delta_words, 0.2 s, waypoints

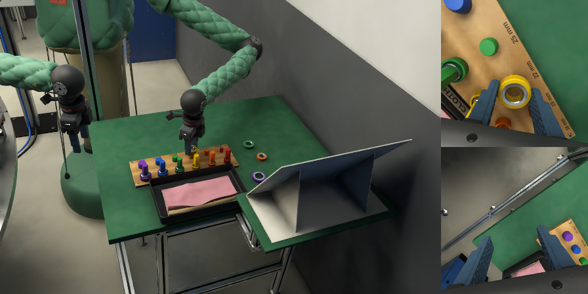R -367 760 893, 0 100 0, 5 0 100, 59. L -41 935 1093, -1 100 0, 42 0 91, 41. Base. Camera 1771, 5 64 76, 100 -7 0

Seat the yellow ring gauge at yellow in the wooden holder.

R right 0 L down 4 close 10 B500500500
